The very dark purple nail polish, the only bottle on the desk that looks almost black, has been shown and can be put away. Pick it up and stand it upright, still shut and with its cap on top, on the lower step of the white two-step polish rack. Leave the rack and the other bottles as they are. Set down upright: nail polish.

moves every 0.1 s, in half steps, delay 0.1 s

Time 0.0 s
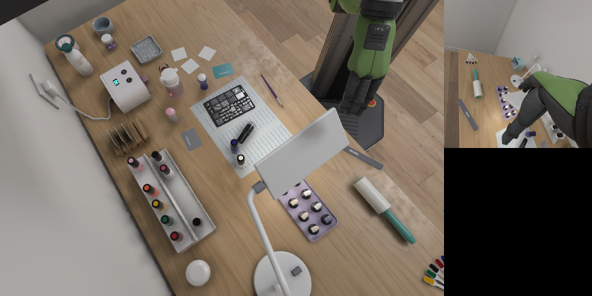C569 R558630329500600500480500402096t515488623i521606624m504606625r487607622e569637399

hold
Rm500498500
Ri498500500m500481499r500489501
Ri496500500m500456485r500458494
Ri495500500m502444462r502436467
Rm502458456r503448447
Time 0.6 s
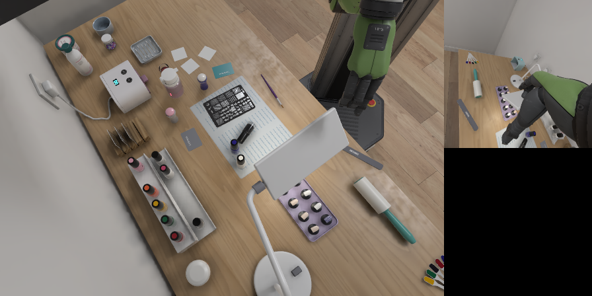C569 R558630329500600500480500402086t515488623i518605624m504574618r487579621e569637399

Ri498500500m502481468r502476456
Rr501496478
Rm500498493r500499493
Rt500501500i499499500m500500495r500500495
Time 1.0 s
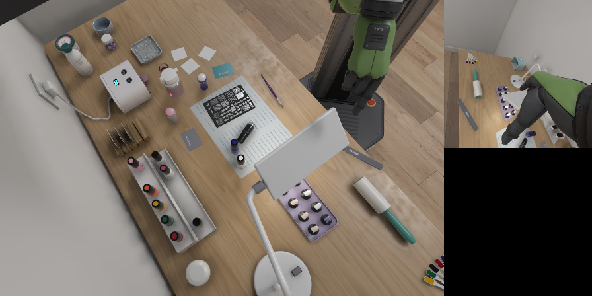C569 R558630329500600500480500402071t515488623i516605624m506544579r490540571e569637399

R488492492497508500500t500509501i499491501
R467480479494520497500t500513501i500489501
R443472468492534497500t500515501i500485501
R425470463489546494500t500513500i500487500
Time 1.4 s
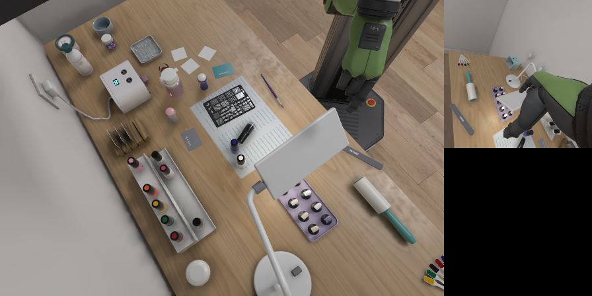C569 R554627326501600497470498405056t515498624i515595625m506544574r490540566e565636397

R415476470490554493500t500513500i500487500
R414486481493556490500t500508500i500493500
R420502492496554490500t500507500i500495500m500500499r500500499
R422518501498554489500t500503500i500496500m501500500r500501500
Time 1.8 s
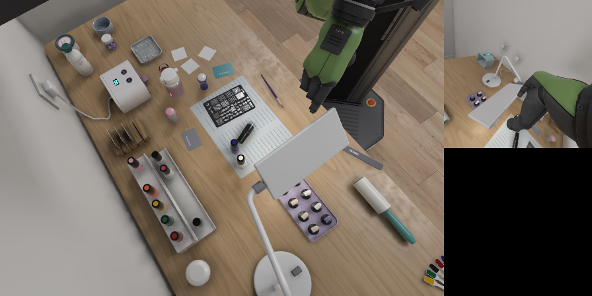C569 R537623320505599490436496423036t515512624i515581625m506544574r490540566e547632392

R426532511500554489500t500503500i500496500
R428544520503554489500t500499500i500499500m500500501
R434556526503556489500t500505500i500494500m500500499r500500499
R438562530505556490500t500502500i500499500m499500500r500499500
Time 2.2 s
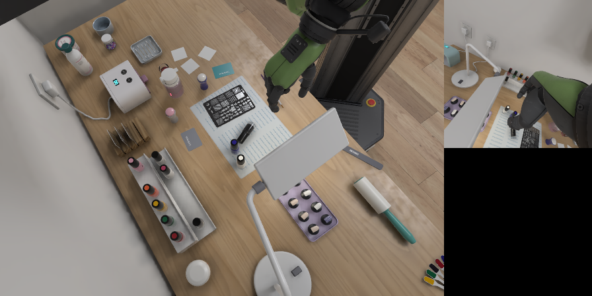C569 R521631323509599489411503455032t515514624i515578625m506544574r490541566e535628397

R445566535506554489500t500505500i500495500m500500499r500499499
R450570535505554490500t499500500i500502500m500500501r500500501
R456572535505554490500t500499500
R460570534503556492500
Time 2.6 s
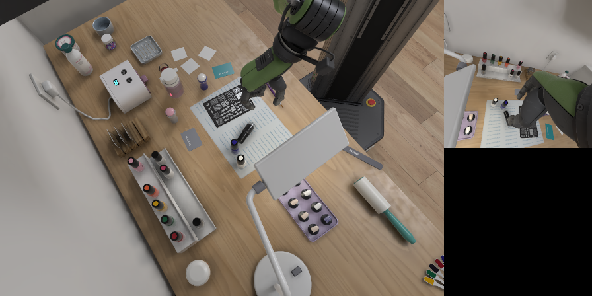C569 R510646330512599488401512494027t515517624i515575625m506544574r490540566e530627404

R465568533502556493500t500499500
R469564528500556494500
R474558522499552496500
R481548515497546497500
